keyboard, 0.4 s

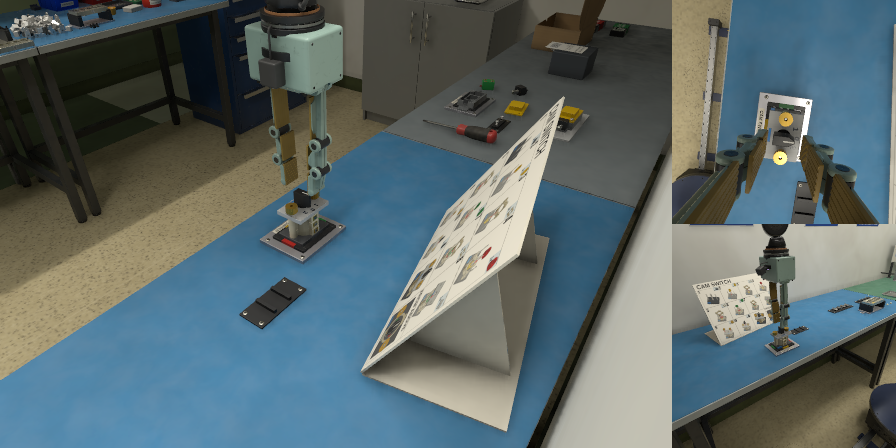R -60 419 714, 0 100 0, 80 0 -60, 46. Base. Camera 553, 0 59 81, 100 1 0

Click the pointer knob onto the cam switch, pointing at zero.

> a1 r68 z41
